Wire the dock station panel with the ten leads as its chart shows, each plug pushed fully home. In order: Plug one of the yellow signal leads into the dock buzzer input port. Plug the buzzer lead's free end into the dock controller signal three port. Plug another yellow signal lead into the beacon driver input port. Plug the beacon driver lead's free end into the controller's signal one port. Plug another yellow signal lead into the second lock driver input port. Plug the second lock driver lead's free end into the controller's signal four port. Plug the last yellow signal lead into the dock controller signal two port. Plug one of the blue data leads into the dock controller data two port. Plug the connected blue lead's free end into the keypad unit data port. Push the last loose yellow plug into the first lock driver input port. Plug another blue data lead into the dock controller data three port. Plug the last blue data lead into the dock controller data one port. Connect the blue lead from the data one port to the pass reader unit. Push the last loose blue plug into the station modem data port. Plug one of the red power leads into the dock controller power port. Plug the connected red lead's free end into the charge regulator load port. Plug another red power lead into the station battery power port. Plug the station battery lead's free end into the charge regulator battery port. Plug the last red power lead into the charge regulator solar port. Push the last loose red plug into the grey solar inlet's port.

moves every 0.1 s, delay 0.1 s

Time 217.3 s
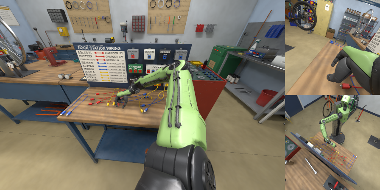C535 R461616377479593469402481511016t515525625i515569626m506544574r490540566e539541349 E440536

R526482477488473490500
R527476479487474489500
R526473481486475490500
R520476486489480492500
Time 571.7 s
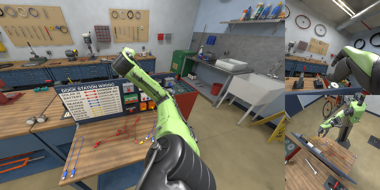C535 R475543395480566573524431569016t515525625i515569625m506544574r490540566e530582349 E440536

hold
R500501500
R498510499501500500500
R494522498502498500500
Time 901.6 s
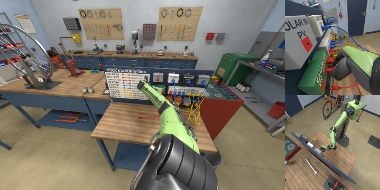C535 R536622432522571567594503466000t513537623i516559625m507545562r489543555e535594344 E440536

Rt509530486
R502502504500500501500
R502503506501501502500
R502503507501501503500
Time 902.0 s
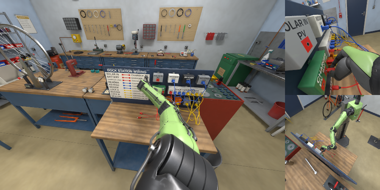C535 R536622432522571567594504465000t513537623i516559625m507545562r489543555e535593345 E440536

R502503507500501503500
R502504508500501503500
R503505509500501503500
R503504509501501503500t506530486
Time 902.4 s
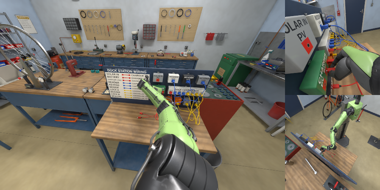C535 R536622433521572566593507463000t513537623i516559625m507545562r489543555e534593346 E440536

R503505509501502502500
R503504507500501502500
R503504506500501502500
R502505506500501502500
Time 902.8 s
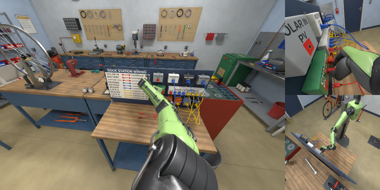C535 R536622434520572566591511461000t512537623i516559625m507545562r489543555e532592347 E440536

hold
hold
hold
hold
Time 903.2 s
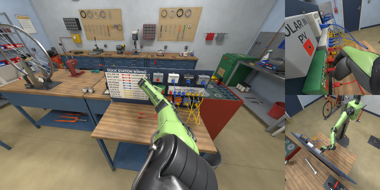C535 R536622434520572566591512460000t512537623i516559625m507545562r489543555e532592347 E440536

R501503504500500499500t506522491i504477490
R500501502t502506498i501493498
R500500501t500499500i500501500
R500500501500500499500t500498500i500502500
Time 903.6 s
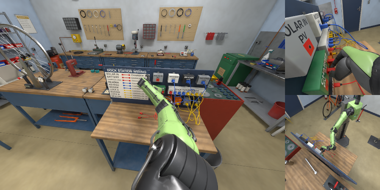C535 R535622433521572566591511459002t512536623i516560626m507545562r489543555e532592345 E440536

R500500500t500497500i500502500
R499497498t500495500i500503500m500500501r500500501
R494489494500500499500t502493501i500505500m500500502r500498505
R487482490501498498500t503494501m500500505r501499505
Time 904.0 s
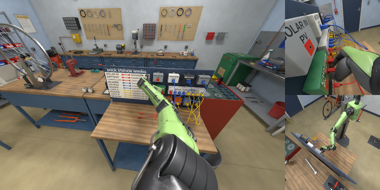C535 R535621432522572566591510460008t511532623i516564626m507545563r489543556e532592345 E440536

R474482487502493497500m500498508r501499505
R462487484503487497500m500497506r500499505
R457502487502481497500m500500503r500499505
R460516491501476496500t501497500i500501500m500500502
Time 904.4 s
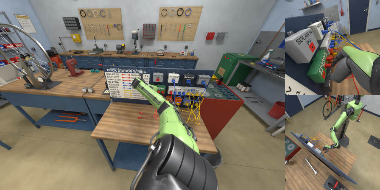C535 R522614426515568571596507473013t514527624i516567626m507543570r490541563e535594344 E440536

R467523492500475494500m500500502
R475525491500475493500i499501500m499500502
R481527490500475492500m499500502
R484529489500475492500m500500502
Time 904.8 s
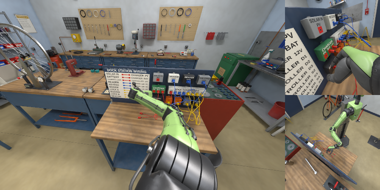C535 R508624422494568573599497511016t515525624i515569626m506543572r490541565e541599339 E440536

R485533489499475494500
R486535490499475496500m500501501
R488538490498475498500
R490539490497475501500
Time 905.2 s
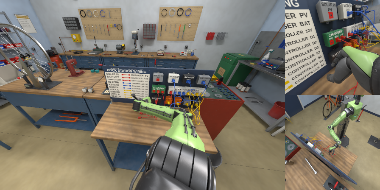C535 R502639417473570566588489547017t515525624i515569626m506543574r490541565e552600334 E440536

R491537490496477503500
R493536490495479505500
R498535490494482507500
R503532490494484507500
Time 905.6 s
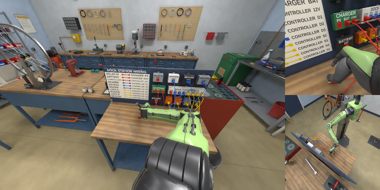C535 R498655412450571549567497574017t515525624i515569626m506544574r490541565e560597331 E440536

R505525491495488505500
R506517493496492503500
R504508496498496502500
hold
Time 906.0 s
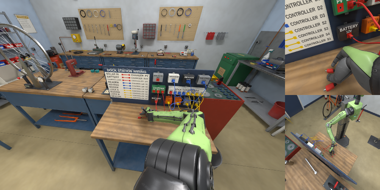C535 R499664409438570535555506583017t515525624i515569626m506544574r490541565e564595329 E440536

R500500499
hold
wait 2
R499502505
R498505509501500500500
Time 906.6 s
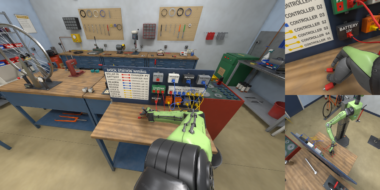C535 R499665408438570535554507584017t515525624i515569626m506544574r490541565e565595329 E440536

R497509512501500500500
R497511512501500500500
R498512509
R498512506
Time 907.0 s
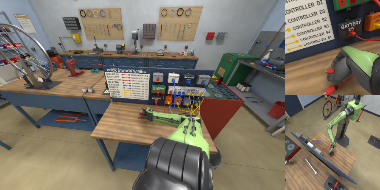C535 R498668413437569536554506584017t515525624i515569626m506544574r490541565e561603327 E440536

R499510503
R500507501
R500503500
hold
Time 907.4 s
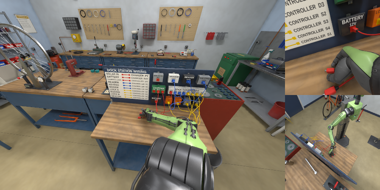C535 R498673415437569536554506584017t515525624i515569626m506544574r490541565e557608325 E440536

hold
R499503500t500503500i500497499
R499504500500501500500t501505499i501493498
Rt501513497i502486496m500500497r500500498
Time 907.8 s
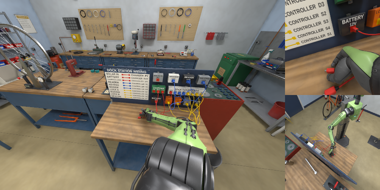C535 R498673415438569536554506584015t515526624i515567625m506544574r490541565e557608325 E440536

Rt502521494i503478493r500500497
R500501499500500501500t502522492i503478492m500500497r500500497
Rt501513496i502488496m500500497r500500497
R500501500500500500500t501511497i502490497m500500497r500500497
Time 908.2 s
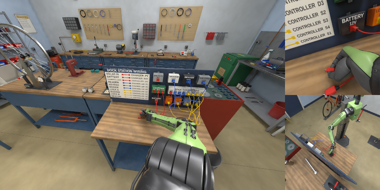C535 R498673415437569536555506583002t516534622i516557623m506544571r490541562e556609325 E440536

R500501500t500507499i501493499m500500497
Rt500509498i501492498m500500497r500501497
Rt500513496i501488496m500500497
Rt501518494i502484494m500500497r500501497
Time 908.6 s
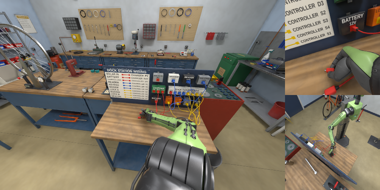C535 R498673415437569536555506583003t516533624i517557624m506544567r490541559e556609325 E440536

Rt502523491i504479491m500500497r500501498
Rt503528488i505475488m500501498
Rt503530487i505474487m500501498r500501499
Ri505473486
hold
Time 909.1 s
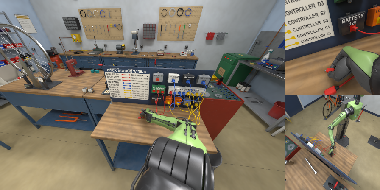C535 R498673415437569536555506583002t516534623i516556624m506545563r490543556e556609325 E440536

hold
R500488500501501500500
R499475501502502499500i504474487
R497467503503507497500t502522492i503480492
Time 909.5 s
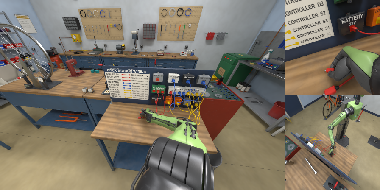C535 R498672415438569537555506583002t515534624i517557624m506545562r490543556e557607325 E440536

R497467502503513495500t501514496i501487496m500500499r500501499
R500469502503516494500t501513496i502488496
R505471502503518494500t502516495i503484494
R510470502503520494500t502519493i503482492m500500501r500499500
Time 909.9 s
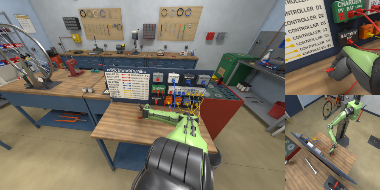C535 R498658416450571549569498573003t515534624i516558625m507545562r490544555e558601329 E440536

R514467502503521494500t503522492i504479491
R517463503503524496500t503524490i505477489
R519459504504526498500t503527489i505475488
R520458505504527500500
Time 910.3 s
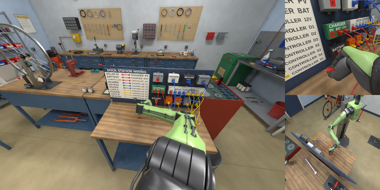C535 R504644418474571565588490547002t515534624i516557625m507545562r490543555e554601333 E440536

R520460505504527503500t503526489
R521467504503527505500
R523473503502526505500
R526480504501525505500
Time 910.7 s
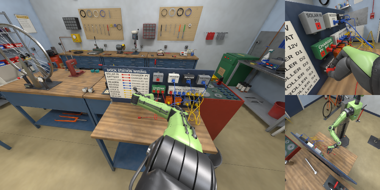C535 R514627420500568574599492508002t515534624i516557625m507545562r490543555e546599337 E440536

R526486507500523505500
R519496513499514505500
R511503518499504504500
R505503512500500502500
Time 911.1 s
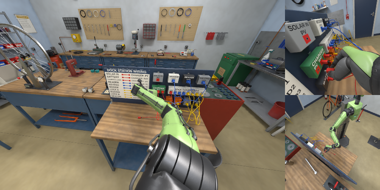C535 R524621424517569571597500477002t515534624i516557625m507545562r490543555e539597341 E440536

hold
R500499500t503523491i504478490
Rt502515495i503486495
Rt501511496i501490496
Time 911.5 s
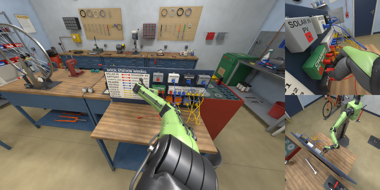C535 R526622427515569571597502477002t515534624i516557625m507545562r490543555e537596342 E440536

hold
Ri501489496
Rt502511497
hold
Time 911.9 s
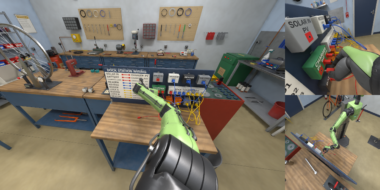C535 R526622427515569571597502477002t515534624i516558625m507545563r490543555e537596341 E440536

hold
hold
hold
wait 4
R500500501499500501500
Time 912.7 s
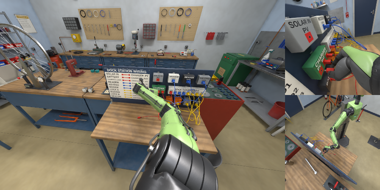C535 R526622427515569571597502477003t516534624i516558625m507545563r490543555e537596342 E440536

R500500503499501501500t501512496i501487496
R500500503499501501500
R500500503499500501500
R500500503500500501500
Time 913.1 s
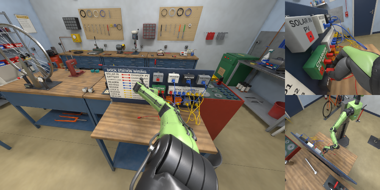C535 R526622428515570570597503476003t516534624i516558625m507545563r490543555e536596342 E440536

R500500503500500501500
R500500502
R500500502500500501500
R500500502
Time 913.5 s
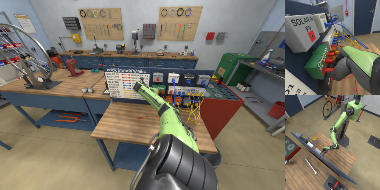C535 R526623430514571569597504476003t516534624i516558625m507545563r490543555e535596342 E440536

R500499502
R501499502500500501500
R501499502
R500500503t502515495i503484494
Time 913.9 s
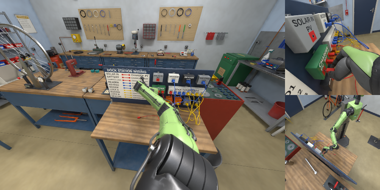C535 R526622431513571569597505476002t515534624i516558625m507545563r490543555e535596343 E440536

R500501503t503518494i504481492
Rt503521492i504478490
Rt504524490i504475488
R500501503t504526489i502473486
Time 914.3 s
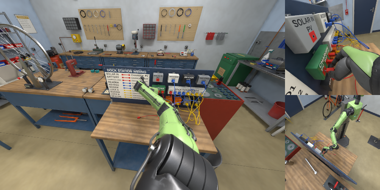C535 R526622431513571569597506476001t515535624i519558626m507545563r490543555e534596343 E440536

Rt505527488i504472485
R500500501500500500500
hold
R500501502
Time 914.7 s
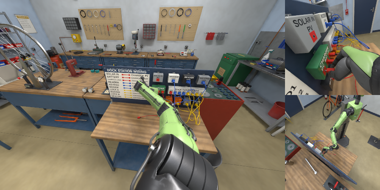C535 R526622431513571569597506476001t514535624i516557625m507545563r490543555e534595343 E440536

Rt506529487i506471485
R500501502500501501500t506529486i506470484
R500501504500502502500t506530486
R500501504500502502500
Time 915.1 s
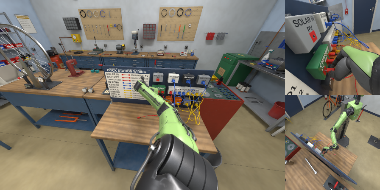C535 R526622432513571569597507475001t514535623i516558625m507545563r490543555e534595343 E440536

R500501504501502502500
R501502505501502502500
R501502506500502503500
R501502506500502503500
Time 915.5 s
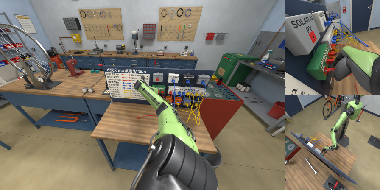C535 R526622432513571569596510472001t513536623i516558625m507545563r490543555e532595344 E440536

R501502507501501502500
R501503507501501502500t508529487
R501503508500502503500
R502503508500502503500
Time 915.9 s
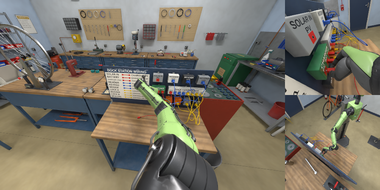C535 R526622433512571569594514469000t512536623i516558625m507545563r490543555e531595345 E440536

R502503509501501502500
R502503509501501502500t510528487
R502503509500501503500t507528487
R501503506500502502500
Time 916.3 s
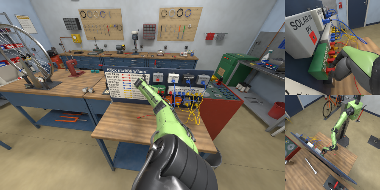C535 R526622435512572569593517467000t513536623i516558625m507545563r490543555e529594346 E440536

hold
R502504506500500501500
hold
hold
